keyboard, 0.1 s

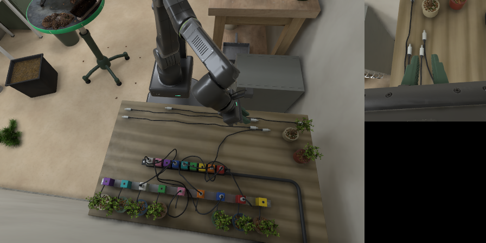R 192 618 287, 66 75 -5, -2 -5 -100, 20. Base. Camera 740, -6 91 41, 100 7 0

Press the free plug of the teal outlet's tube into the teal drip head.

> d5 f7 i1 e1
